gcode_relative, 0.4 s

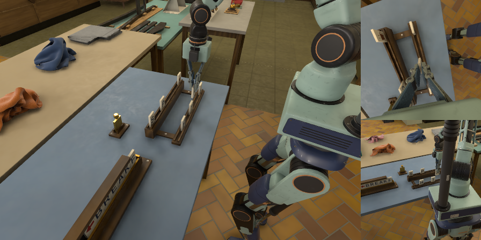R 451 -15 133, 1 -1 -100, -99 -16 -1, 7. Base. Camera 149 693 612, 34 -67 -66, -88 -47 2

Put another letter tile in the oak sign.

G91 G1 X5.9 Y85.5 Z9.1 A0.1 B-0.1 C0.0 S0.0
